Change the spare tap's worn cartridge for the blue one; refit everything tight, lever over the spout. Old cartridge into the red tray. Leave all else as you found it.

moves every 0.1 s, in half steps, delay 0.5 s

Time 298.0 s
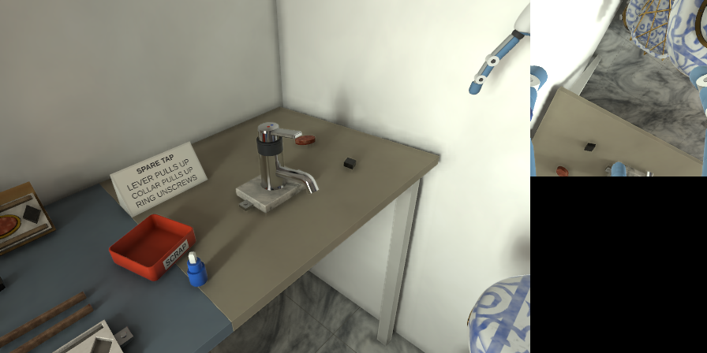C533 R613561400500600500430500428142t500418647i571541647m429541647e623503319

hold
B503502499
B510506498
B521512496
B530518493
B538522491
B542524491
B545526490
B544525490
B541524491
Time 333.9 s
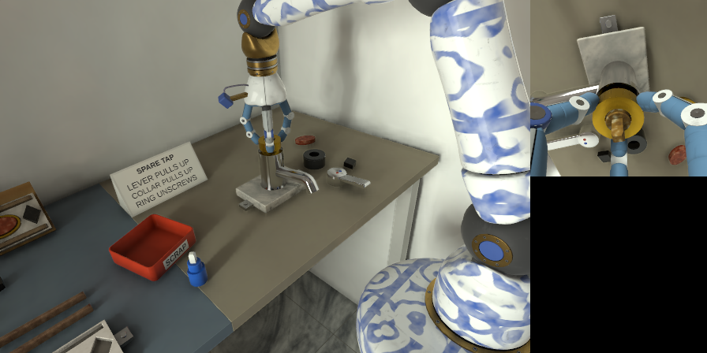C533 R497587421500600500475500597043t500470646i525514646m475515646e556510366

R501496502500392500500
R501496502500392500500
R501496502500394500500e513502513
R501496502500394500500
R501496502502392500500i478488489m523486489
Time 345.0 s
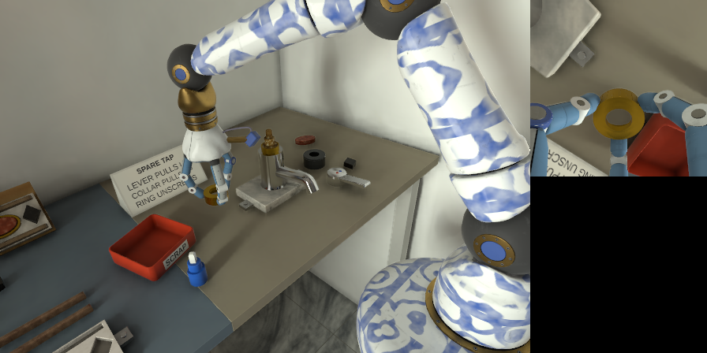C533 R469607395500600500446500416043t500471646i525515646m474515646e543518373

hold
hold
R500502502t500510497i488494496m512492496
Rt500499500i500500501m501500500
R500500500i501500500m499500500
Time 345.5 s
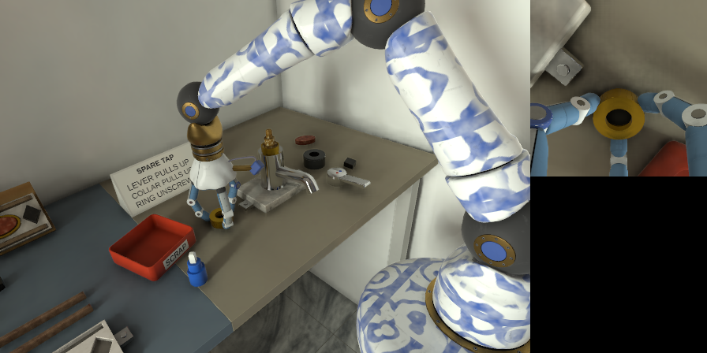C533 R469617395500600500446500416043t500471646i525515646m474515646e541520375

Rt500499500i501500500m499501500
Rt500499500i501501500m499501500
R500498500t500500499i500500499m501500500
R500482500t500494500i505503500m495503500
R500460500t500494500i506503500
R502428500500504500500
R502402500500510500500t500503501i498498501m504498500
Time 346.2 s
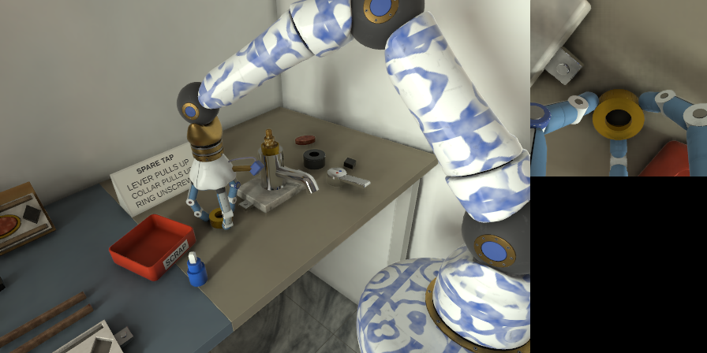C533 R469617395500600500446500416047t500469646i527516646m472516647e541520375

R503386503500524500500t500509501i491495501m508495500
R507382506498538500500t500501500i498499500m503498499
R520390519498546500500t500509497i489494496m512493496
R539404536500546500500t500504500i496498500m504498500
R561434556500544500500t500506499i494496499m506497499
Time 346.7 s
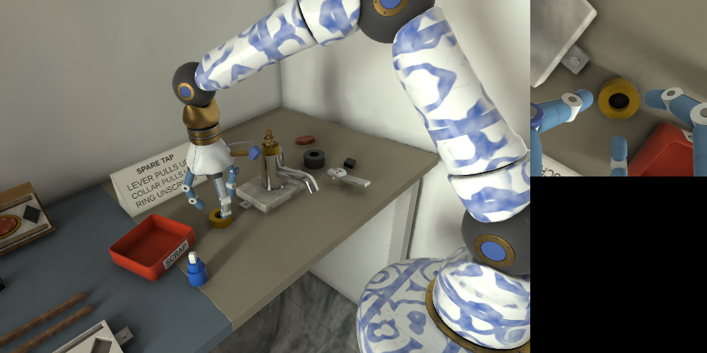C533 R469602395500600500443500418057t500464646i532518646m468519647e544517371

R577466574500546498500t500510497i487493495m511493495
R585488582499546498500t500501500i499499500m501499500
R582496578498542500500t500497502i504502502m496502502
R567502562500534500500
R545508542500522498500
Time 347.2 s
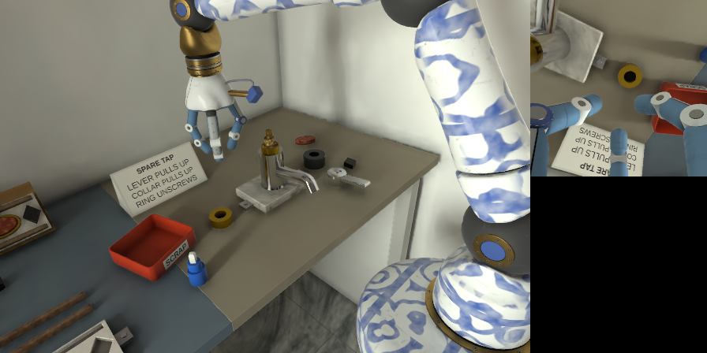C533 R475577400499600500418499442036t500473646i522513646m478513646e549513367

R523508522500512498500
hold
hold
hold
R500512500t500501500
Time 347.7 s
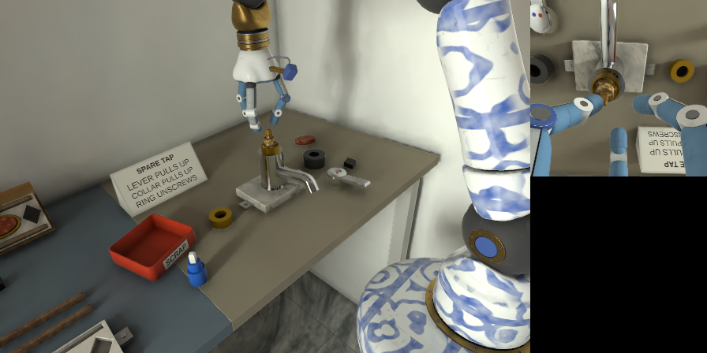C533 R496575420500600499403499477036t500474647i522513646m478513646e559510368

R500522500t500505499i495498499m504498499
R500528500t500501500i499500500m501499500
R500528500
R502526500
R502522500t500503500i498499500m501499500
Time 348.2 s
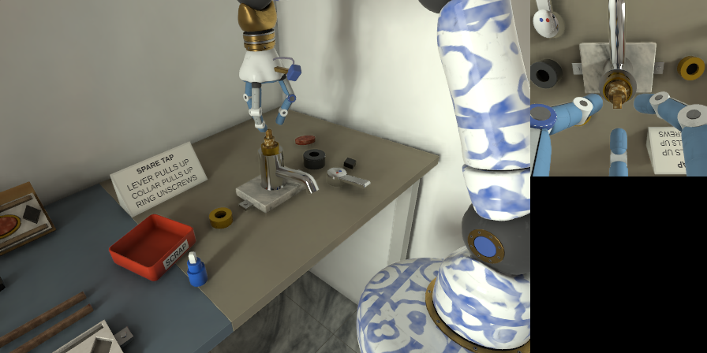C533 R497576421500600500402500479036t500474647i523513646m477513646e559510368

R500520498t500505500i496498501m504498501
R500516500t500506500i496498500m504498500
Rt500505500i496497500m504498500
Rt500505500i495497500m505497500
Rt500501500i496497500
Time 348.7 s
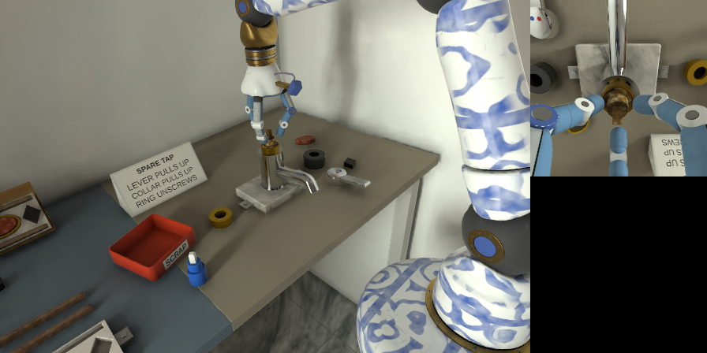C533 R497584421500600500402500479033t500476647i521512646m479512646e559510368

Ri499499500m505498500
Rt500507497i494496497m506497497
Rt500516493i484491491m515491491
Rt500521489i476487484m522487484
hold
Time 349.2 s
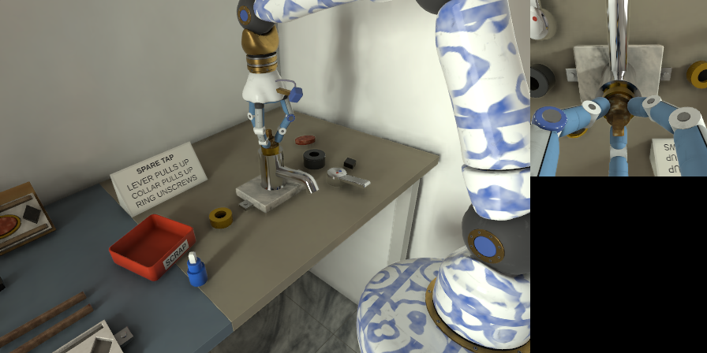C533 R497586421500600500402500479021t500481647i516509647m484509647e558510369

Ri476486484m522487485
R500486500
R500472500t500520489i475485483m522487485
R500448498502500500500t500522488i474484482m524486483
R497434497
R478444482
R454460462t500521488e485506503
